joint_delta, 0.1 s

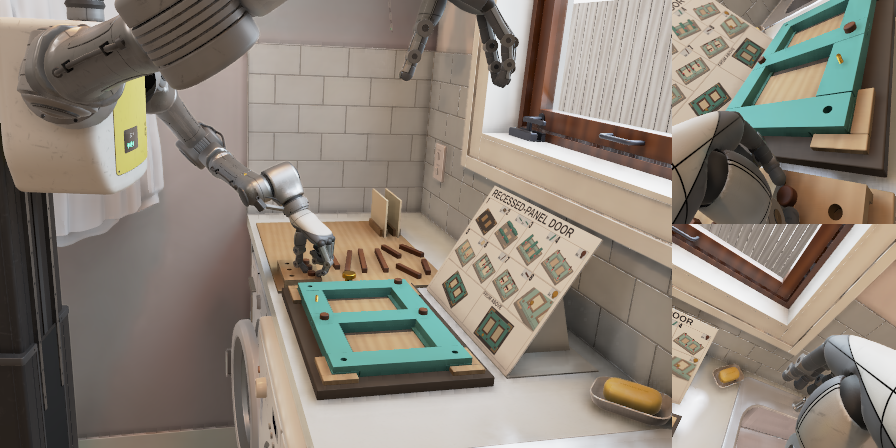R joints 79 74 -38 93 -104 95 -141, 626 -316 528, 0 0 -100, 99 -11 0, 104, tips 9 -10 133, 25 112 135, 7 113 135, -11 113 131. L joints 12 58 -51 128 24 -51 32, 467 220 35, 0 0 -100, -80 60 0, 12, tips 16 -31 122, 18 -71 123, 7 -47 81, -11 -44 71. Torso joints 915. Base. Camera 423 -1147 560, 7 96 -28, 100 -6 5

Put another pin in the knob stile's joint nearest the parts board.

R500500500499500500500500 L500499499499500499500493t501495500i501504501m500500500r500500499 B500500500
